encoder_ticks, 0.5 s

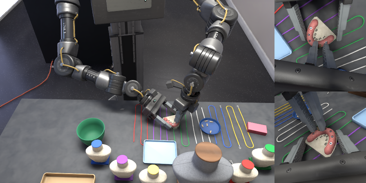R joints 44 12 -72 81 -9 -25 -130, 616 98 18, 59 69 -43, 76 -65 0, 73. L joints 80 13 -87 56 -77 -1 165, 632 119 39, 1 -20 -98, -55 82 -17, 13. Torso joints 775. Camera 1187 -133 759, -71 11 -69, 17 99 -2
2553,2187,1230,2972,1946,1764,574,73,2953,2192,1063,2680,1174,2040,3926,13,775

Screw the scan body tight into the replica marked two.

2554,2186,1230,2970,1942,1763,576,61,2953,2192,1062,2680,1175,2039,3925,0,775
